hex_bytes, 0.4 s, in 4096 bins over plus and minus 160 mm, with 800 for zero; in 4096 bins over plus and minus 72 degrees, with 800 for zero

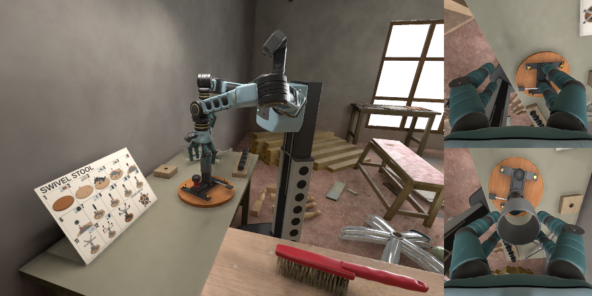R -85 271 1113, -1 100 1, -91 -1 41, 56, tips 19 -35 131, 19 38 131, -19 37 131, -19 -35 131. L -79 366 872, 0 100 0, -77 0 63, 75, tips 19 46 131, 19 -45 131, -19 -46 132, -19 45 131. Base. Camera 670, 1 34 94, 100 -2 0

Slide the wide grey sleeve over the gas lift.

7DD7F586C800800800A0C8008008008008008008008008008008008007FE804800800800800533800800800800800800800800800800800800800800800
